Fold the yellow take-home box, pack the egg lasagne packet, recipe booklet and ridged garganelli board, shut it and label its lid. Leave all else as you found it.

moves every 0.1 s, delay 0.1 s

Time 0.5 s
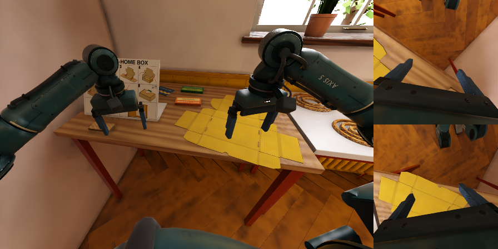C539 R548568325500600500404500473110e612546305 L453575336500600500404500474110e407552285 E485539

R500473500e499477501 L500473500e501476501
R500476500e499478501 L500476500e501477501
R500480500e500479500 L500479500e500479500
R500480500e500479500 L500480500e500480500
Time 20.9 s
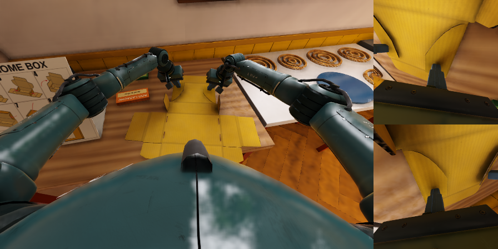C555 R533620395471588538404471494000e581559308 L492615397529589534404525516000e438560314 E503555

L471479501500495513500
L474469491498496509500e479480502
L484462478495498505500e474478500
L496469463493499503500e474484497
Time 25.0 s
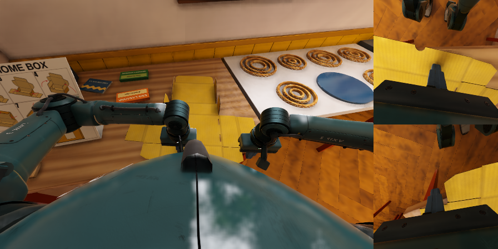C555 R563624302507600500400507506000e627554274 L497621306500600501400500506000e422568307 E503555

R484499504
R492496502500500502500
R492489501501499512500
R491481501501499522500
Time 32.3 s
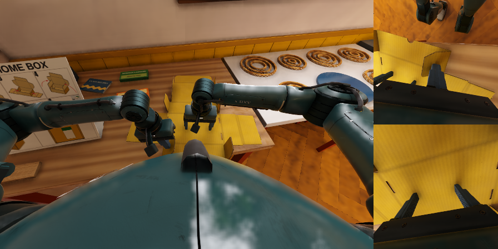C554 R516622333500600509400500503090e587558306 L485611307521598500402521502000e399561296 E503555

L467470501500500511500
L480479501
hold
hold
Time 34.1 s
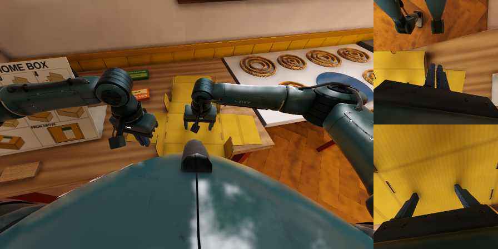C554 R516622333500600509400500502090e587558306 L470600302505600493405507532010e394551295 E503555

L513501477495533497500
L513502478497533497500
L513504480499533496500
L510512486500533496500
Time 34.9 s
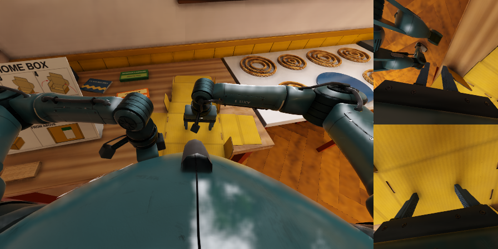C554 R516622333500600509400500502090e587558306 L478607287501599486475514596030e403558301 E503555

L500518503507517499500
L500514503508509499500
L501509504507503499500
L501495511504500500500e500492504
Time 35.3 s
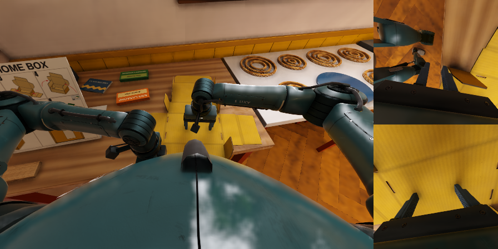C554 R516622333500600509400500502090e587558306 L478614288500600497501503600030e404560300 E503555

L500481519
L500474525
L500476527500499500500
L501480533
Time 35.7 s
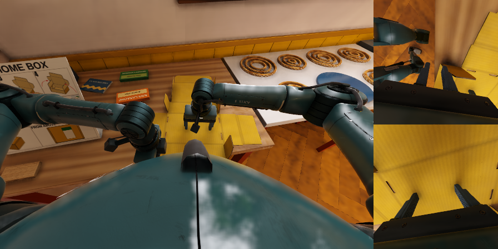C554 R516622333500600509400500502090e587558306 L478608294500600500502500600029e403555302 E503555

L501485537
L501492541
L501499541
L500507541
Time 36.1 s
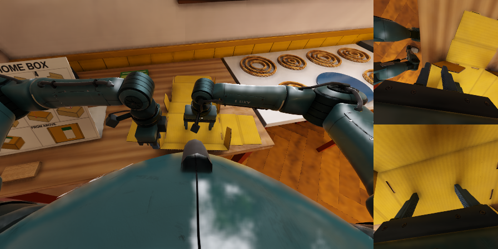C554 R516622333500600509400500502090e587558307 L479601307501600500501500600029e404551304 E503555

L500513537
L500511523
hold
hold
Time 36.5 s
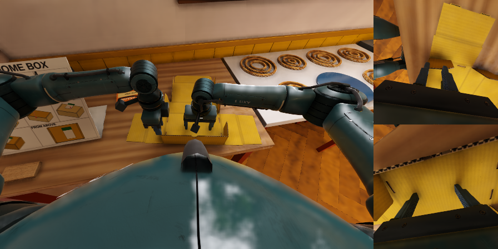C554 R516622333500600509400500502090e587558306 L479604321501600500501500600031e405551305 E503555

L500505503
L500503505501500500540
L500495516501500500540
L501487527500500500540
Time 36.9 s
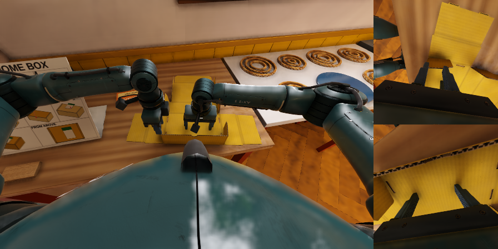C554 R516622333500600509400500502090e587558307 L479603322501600500501500600039e405551305 E503555

L501482534500500500540
L501484536501500500540
L501491537500500500540
L502497539500500500540e514492509
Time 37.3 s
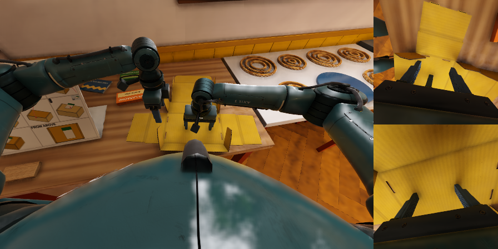C554 R516622333500600509400500502090e587558306 L479596336501600501501499600075e408547307 E503555

L501501540
L501502541
L501504540
L502508538
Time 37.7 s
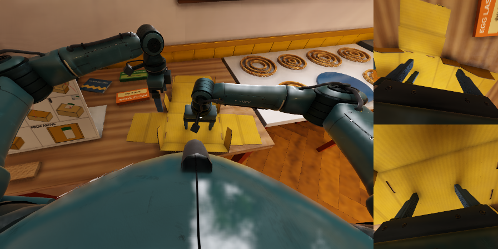C554 R516622333500600509400500502090e587558306 L479596352501600500501500600110e415545311 E503555

L501519528
L501531516
L500539507
L501536501
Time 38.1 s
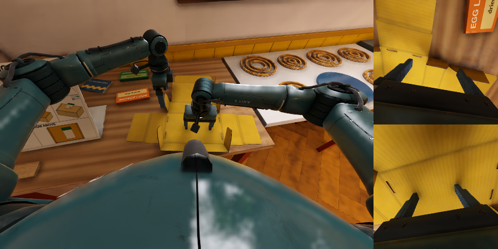C554 R516622333500600509400500502090e587558306 L480605362501600500501500600110e422548313 E503555

L500516490
L500492479e485493496
L499476472497500500500e483487496
L499472467493500501500
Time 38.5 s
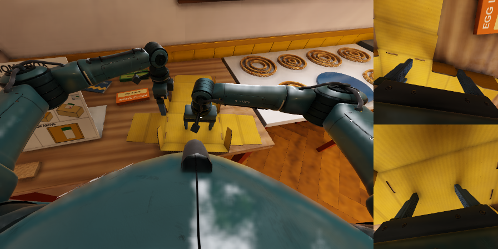C554 R516622333500600509400500502090e587558306 L480608356501600501501499600110e419551312 E503555

L500478461489500501500
L500488456485500501500
L499500461483500500500
L499508469484500500500
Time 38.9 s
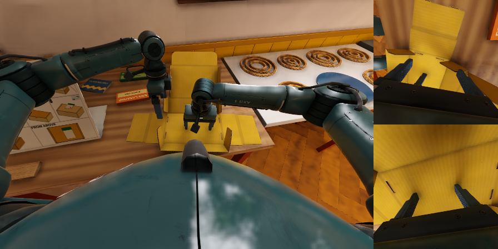C554 R516622333500600509400500502090e587558307 L479598341500599488501512599110e414547311 E503555

L499515476486501501500
L499520480487501501500
L499523484
R503516501 L499525488
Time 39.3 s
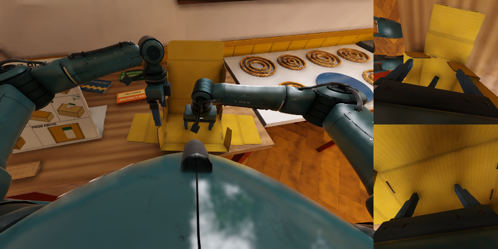C554 R516622334500600510400500502090e587558307 L480598332501597477501523597107e413549310 E503555

L499523493
L499521498495500501500
L499518501
hold
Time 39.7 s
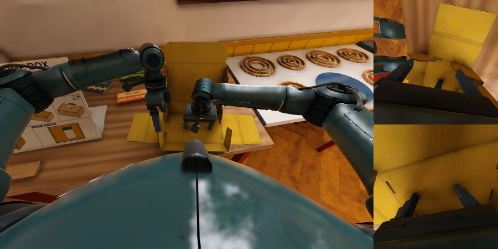C554 R516622334500600510400500502090e587558307 L480601328500597477501523597106e412551310 E503555

hold
hold
L497520502499500500489
L497524501502500500478
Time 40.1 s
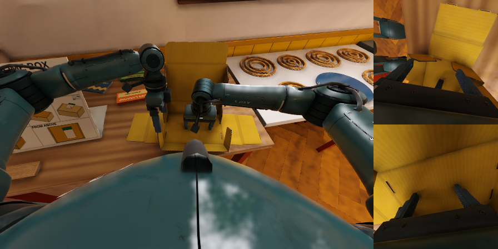C554 R516622334500600510400500502090e587558307 L480601328501597477501523597103e412551309 E503555

L497522502
L499523503497500501484
L500523505
R503512500499499500460 L500523505498499501484
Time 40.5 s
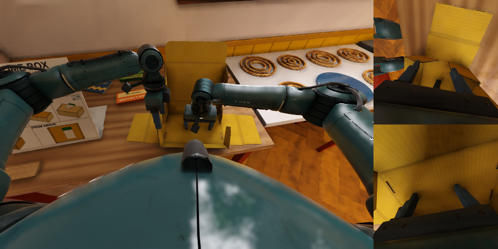C554 R516622333500600509400500502090e587558307 L479602330501598479502521598072e411551309 E503555

R503493495500499500460 L500523505499499500500
R504471489501499499460 L499522504501499500486
R503448486502499499460 L499522504503500500500
R509443484501500499460 L498521503505500501491e498503498
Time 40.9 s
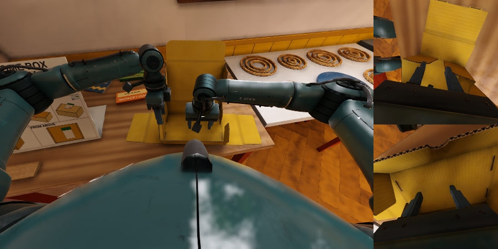C554 R517614329501599510400501502063e588555306 L479603332501599483502517599046e411551308 E503555

R531461487501500499460 L499522504510499501500
R553481491501500499460 L499520503512499500500
R566495493501500499460 L499519502508500500500
R568501495 L499520500502500500500
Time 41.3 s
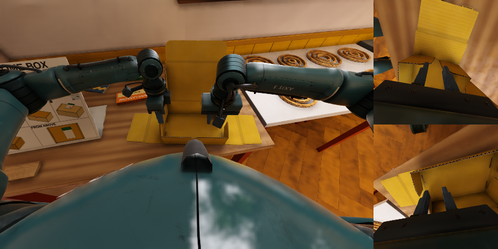C554 R532599324501599513400501502027e601546302 L479604334501600500501500600035e409550307 E503555

R568503495500500499500
R565504496501500498500
R559511502
R552520509501500498500
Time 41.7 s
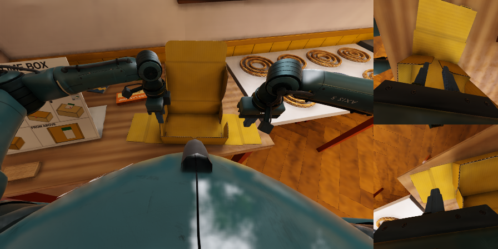C554 R560600322503599515400503502000e623544283 L479604334501600501501499600034e408550307 E503555

R543526515
R535527518501500499500
R528525517501500499500
R522521514501501499500
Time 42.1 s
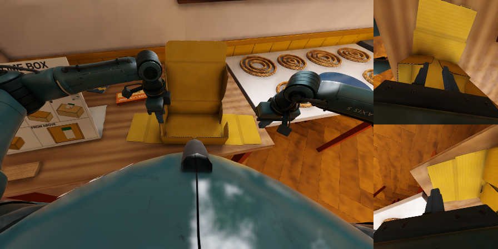C554 R578610328504599516400504502000e631545271 L479604334501600501501499600034e409550307 E503555

R515515510
R509510507
R504505505
hold
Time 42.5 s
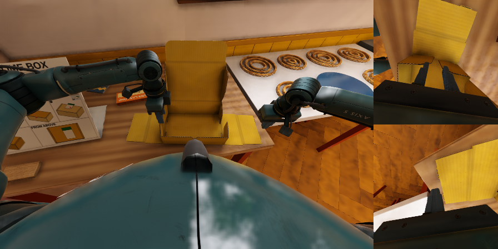C554 R584616331505598517400505503000e631546269 L479604334501600501501499600034e408550307 E503555

R500501501
hold
L499520499498500500490
L499521499496500500500
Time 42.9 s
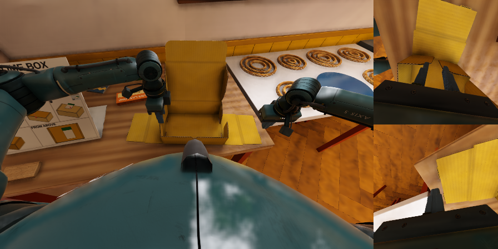C554 R584616331505598517400505502000e631546269 L479604334501600501501499600034e409550307 E503555

L498521498495499500500
L498518498
hold
L499518498496500501500
hold
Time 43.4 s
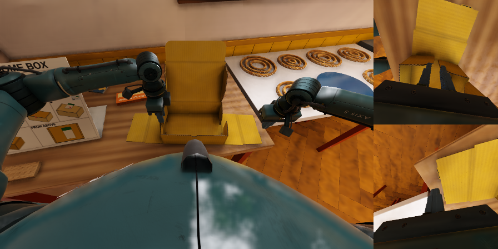C554 R584616331505598517400505503000e631546269 L479606334501600500501500600022e408551307 E503555

hold
hold
R500511502
R500521502
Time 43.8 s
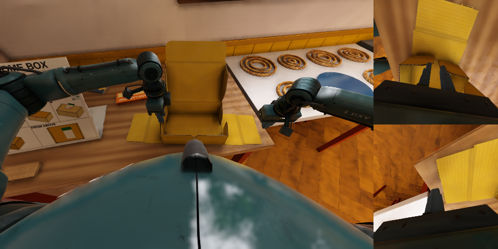C554 R584616331505598517400505503000e631546269 L479606334501600500502500600022e409551307 E503555

R500523502
R499517502
R493510502
R486508502
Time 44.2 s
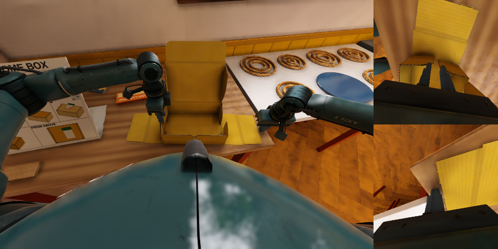C554 R584622332506598518400505503000e631549270 L479606335501600500502500600022e409551307 E503555

R485507502
R486505501
R491501501500499502500
R492495501500499503500
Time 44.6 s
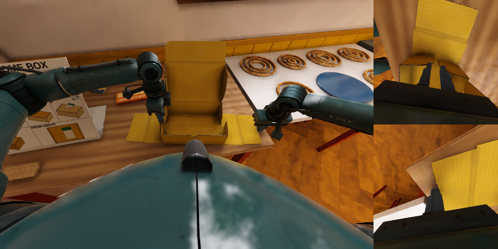C554 R582622332507598517400507503000e629550272 L479606335501600500502500600022e409551307 E503555

R490487501500498509500
R488479501500497516500 L498517498496499500500
R482477502500495524500
R479479502501494529500
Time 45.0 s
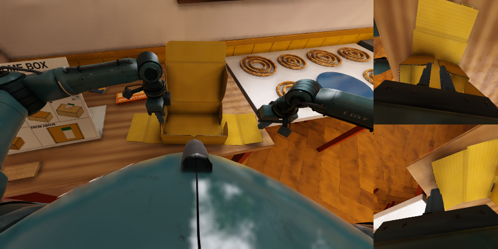C554 R580616331493598517400493500000e631548268 L479606334501600500502500600022e408551307 E503555

R473484502501495528500
R470490502501496522500
R468497502500497514500e498502505
R469505501
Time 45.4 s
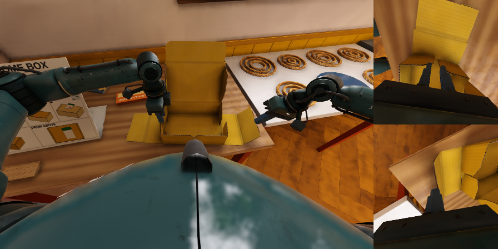C554 R572608332460590517408460494000e634546262 L479606335501600500502500600022e409551307 E503555

R477515502500501496500
R488523501500502488500
R496530501499503481500
R501532501499504477500
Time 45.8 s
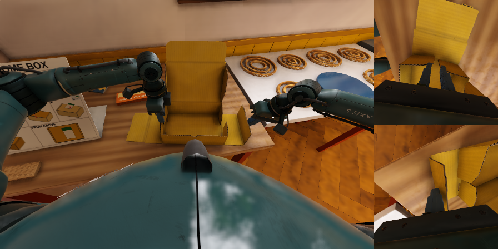C554 R564615332468593517405469495000e631548268 L479606334501600500502500600022e409551307 E503555

R498525501499504479500
R494515501500503484500
R493507501500502491500
R492503501499500498500
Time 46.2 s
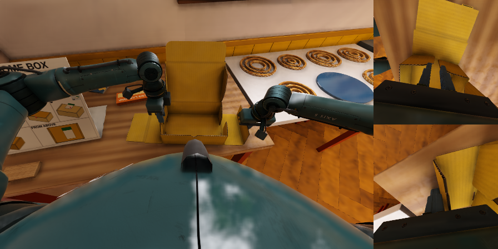C554 R564622332496598518400496501000e625552278 L479606335501600500502500600022e409551307 E503555

R490495501499498508500
R489485501500497515500
R483475501501496521500
R476471502501496524500
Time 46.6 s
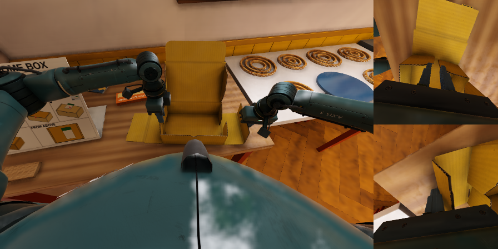C554 R563618332485597517401485499000e626551277 L479606334501600500501500600021e408551307 E503555

R467473502500496522500
R463477502500496519500
R471489501500497512500
R487498501
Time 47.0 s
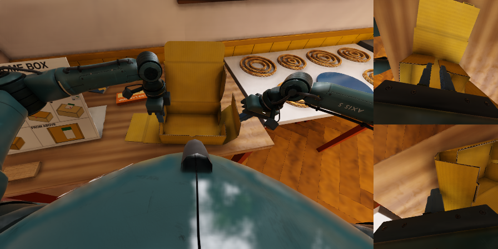C554 R551607332458589516409458494000e629549273 L479606334501600499501501600021e409551307 E503555

hold
R499500501
R502498501500499501510
R515486501500499502500
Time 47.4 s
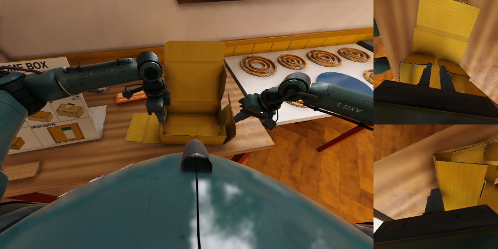C554 R550607332456588516410457494000e629550273 L479606334501600499501501600021e409551307 E503555

R526476502500499504524
R517487502500500505500
R501508502500500505520e502501495
R493522502499499504500e498505503
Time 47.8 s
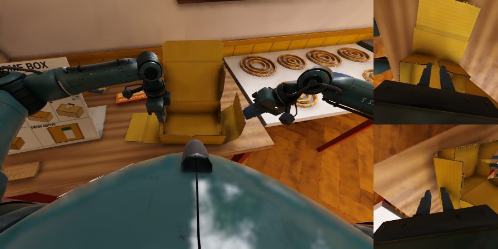C554 R557601332451586517413452493028e632547267 L479606335501600499501501600021e409551307 E503555

R494527502500499504520
R504531501500499505500
R512532499500499505500
R507527499499499505500
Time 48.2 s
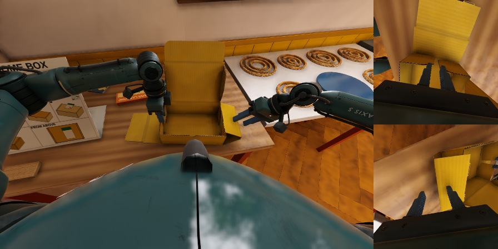C554 R557611332445582516417445491053e632549267 L479606334501600499502501600021e409551307 E503555

R495520499499499504500
R486512499499499503500
R482509499499499502500
R489497501500499501500
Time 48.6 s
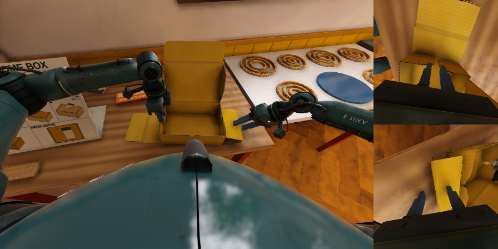C554 R556617332439578515421440491053e632552265 L479606334501600500502500600021e409551307 E503555

R493489501500499501500
R492483502500500498500
R488481502499501495500
R481481502499502491500
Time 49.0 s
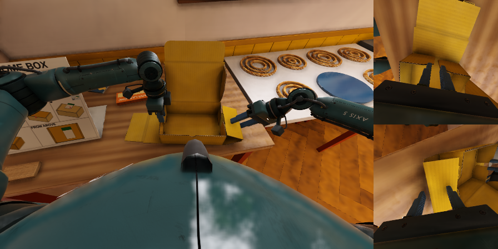C554 R553611332440578515420441490053e631552266 L479606334501600500502500600021e409551307 E503555

R476484502499502489497
R475489502500502490500
R477494502500501492500
R486498501500501495500
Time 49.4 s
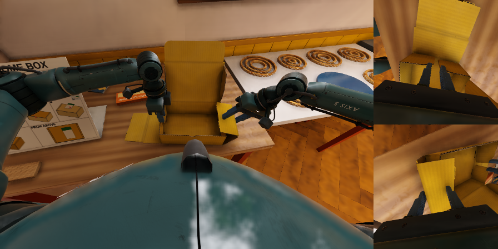C554 R544605332452586516412452493050e628550274 L479606334501600499502500600021e409551307 E503555

R494500501
hold
hold
hold
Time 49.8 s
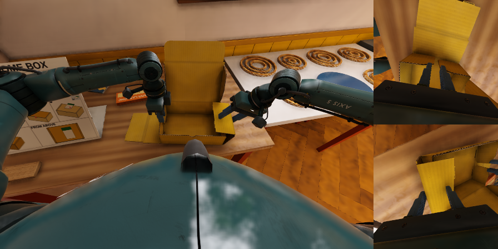C554 R541604332455587517411455493050e625550278 L479606334501600499502501600021e409551307 E503555

hold
R494506501501500497500
R489511501503501492492
R489514501507504483500e484499523
R494515502511506476492
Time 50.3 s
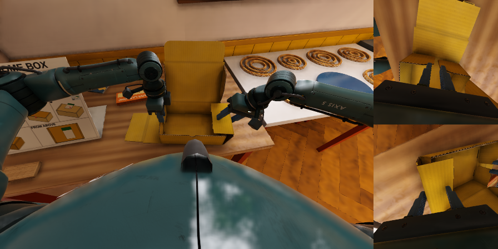C554 R539606332459589519409460493045e624550281 L479606334501600499502501600021e409551307 E503555

R501520504514509472500
R506528507516510473494
R511536511515509481500
R513544515512506489500
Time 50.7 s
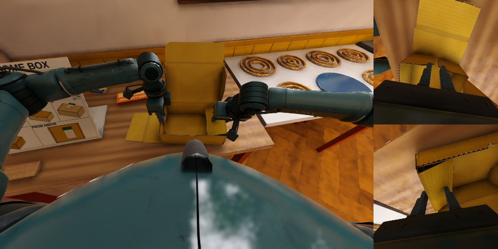C554 R536606333490590543401490497041e614550293 L479606335501600500501500600022e409551308 E503555

R501504504496500500510 L501503504499500500500
hold
R499504504495500498494
hold
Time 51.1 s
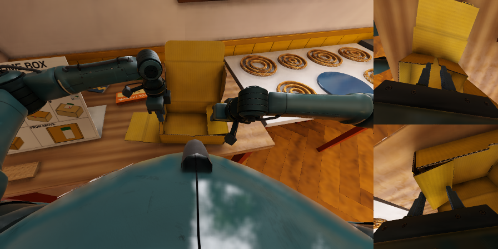C555 R535606332489588545401489497051e614550291 L479605335501600500501500600024e409550306 E503555

hold
hold
R501501501500500499497
R501502502500500498500
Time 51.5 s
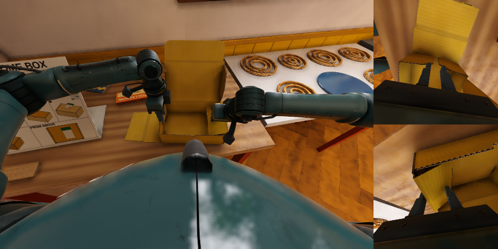C555 R535606332491589545400491498046e613550292 L479605335501600500501500600024e409550306 E503555

R501504503 L500506500
R501506504501500498500
R502508504501500498500 L500507499
R502510505501500497500
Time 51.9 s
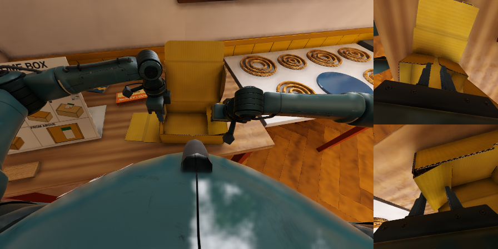C554 R535607333492588546400492497046e613550293 L479605335501600500501500600024e409551307 E503555

R500501500499500500500 L500501500499500500500
hold
hold
hold
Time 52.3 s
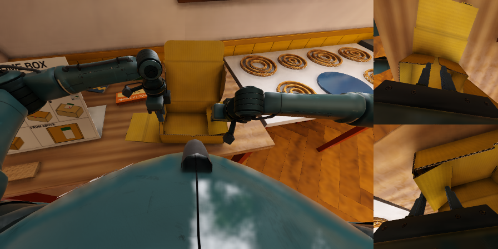C555 R535607333491589545400492497046e613550292 L479605335501600500501500600024e409550306 E503555

hold
L500502501
R502501499495499503503 L500504500
R505499499488496511500 L500508500
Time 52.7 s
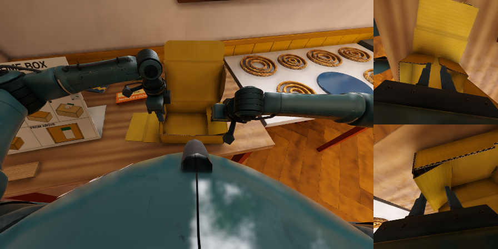C555 R535607333491589545400491497046e613550292 L479605335501600500501500600024e409550307 E503555

R507497500482494517500 L500509500
R508496501480493520500 L499509499
R510495501485493521503
R517497501493494523500
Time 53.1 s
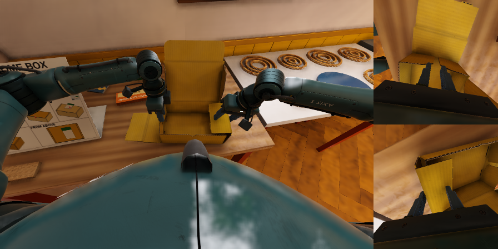C555 R538605333466592520406466494052e620548285 L479605335501600501501499600024e409551306 E503555

R522501501499496520500
R523506501501498515500
R516507500501499509500
R507505500
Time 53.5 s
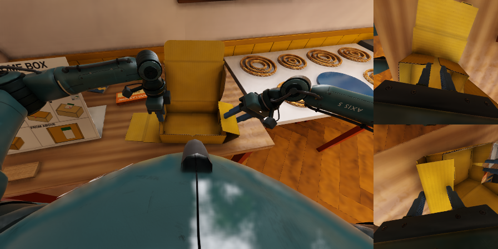C555 R547606333442580515418443491052e629550272 L479605335501600501501499600024e409551306 E503555

hold
hold
hold
hold
R500502501
